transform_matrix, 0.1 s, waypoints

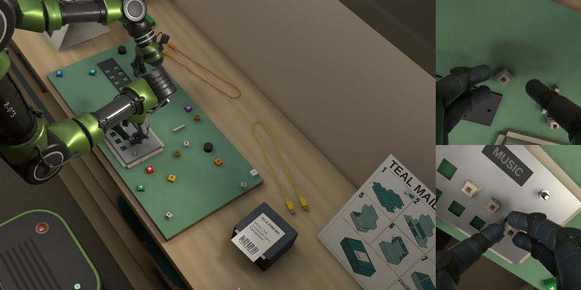R 411 -92 67, 0 0 -100, 71 -71 0, 6, tips 0 -14 145, 12 8 146, -12 11 146. L 572 67 56, 0 0 -100, 25 -97 0, 33, tips 0 26 145, 12 -24 147, -12 -24 147. Base. Camera -6 -851 1215, 42 42 -80, 80 -60 10
right matrix: 0.707 0.708 0.003 0.411 0.708 -0.707 0.002 -0.092 0.003 0.001 -1.000 0.067; gripper: 0.006; thumb: 0.000 -0.014 0.145; index: 0.012 0.008 0.146; middle: -0.012 0.011 0.146
left matrix: 0.969 0.249 0.002 0.572 0.249 -0.969 0.002 0.067 0.003 -0.001 -1.000 0.056; gripper: 0.033; thumb: 0.000 0.026 0.145; index: 0.012 -0.024 0.147; middle: -0.012 -0.024 0.147
base: 0.000 0.000 0.000

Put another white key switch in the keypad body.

right matrix: 0.744 0.668 -0.007 0.413 0.668 -0.744 -0.001 -0.093 -0.006 -0.004 -1.000 0.061; gripper: 0.000; thumb: 0.000 -0.009 0.143; index: 0.012 0.005 0.145; middle: -0.012 0.007 0.145
left matrix: 0.969 0.248 0.002 0.571 0.248 -0.969 0.001 0.066 0.002 -0.001 -1.000 0.056; index: 0.012 -0.025 0.147
